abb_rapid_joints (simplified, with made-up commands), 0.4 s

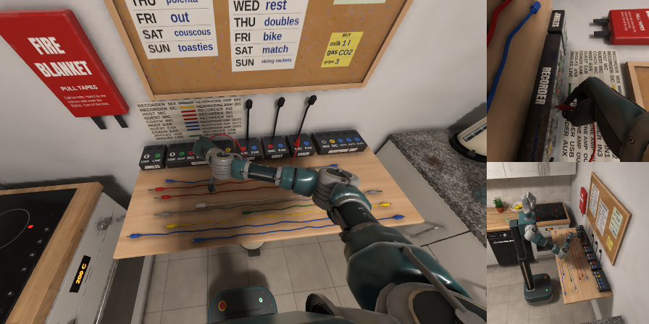R joints 54 21 -81 89 -8 -43 18, 653 73 994, 77 -20 -60, 38 90 20, 0, tips 12 37 124, 16 59 125, 7 45 62, -10 43 56, -22 41 51. Torso joints 831. Base. Head -7 52. Camera 127 -11 1546, 62 -7 -78, -12 -99 0
MoveAbsJ [54.0,21.3,-80.6,88.6,-7.6,-43.4,18.3], v10, fine, tool0;
g_MoveTo 0.0;
Set_thumb [11.5,37.1,123.8];
Set_index [15.7,58.8,125.3];
Set_middle [6.9,45.2,62.4];
Set_ring [-10.4,42.7,56.0];
Set_little [-22.3,41.4,51.0];
Set_torso [831.2];
Set_base [0.0,0.0,0.0];
Set_head [-6.9,51.6];

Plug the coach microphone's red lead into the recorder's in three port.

MoveAbsJ [52.6,20.8,-80.7,86.5,-9.1,-42.0,19.1], v50, fine, tool0;
Set_thumb [21.9,65.6,111.1];
Set_index [21.9,29.2,110.2];
Set_middle [6.8,45.2,63.3];
Set_ring [-10.5,42.8,55.7];
Set_little [-22.0,41.4,51.0];
Set_base [0.0,-0.1,0.0];
